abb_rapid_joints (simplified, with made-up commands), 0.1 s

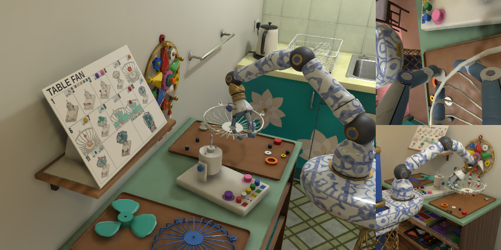R joints 27 51 15 76 9 91 29, 479 -57 147, -47 48 -74, 52 -53 -67, 37, tips 0 -9 148, 28 20 146, -29 20 147. Torso joints 542. Base. Camera 114 1444 1007, 35 -81 -47, -91 -41 2
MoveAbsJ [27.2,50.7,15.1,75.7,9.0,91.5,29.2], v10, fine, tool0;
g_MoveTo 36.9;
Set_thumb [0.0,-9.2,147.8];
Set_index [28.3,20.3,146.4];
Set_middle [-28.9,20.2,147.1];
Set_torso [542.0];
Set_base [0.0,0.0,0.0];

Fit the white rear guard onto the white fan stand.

MoveAbsJ [27.2,50.4,15.1,74.8,9.2,93.3,29.7], v40, fine, tool0;
g_MoveTo 22.1;
Set_thumb [0.0,12.8,135.4];
Set_index [28.7,4.9,144.5];
Set_middle [-29.1,4.0,145.0];
Set_base [0.0,-0.1,0.0];
